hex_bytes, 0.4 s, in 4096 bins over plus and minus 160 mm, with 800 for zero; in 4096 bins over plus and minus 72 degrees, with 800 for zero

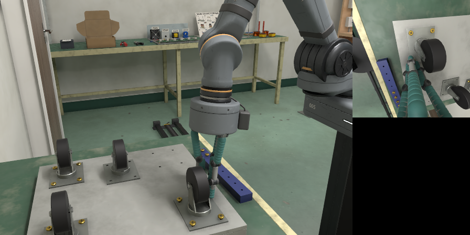R 60 389 576, -8 99 -11, -57 -14 -81, 14. Base. Camera 1215, -1 36 93, 100 2 0

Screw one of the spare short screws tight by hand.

84C82080580375EC82FFF800800800
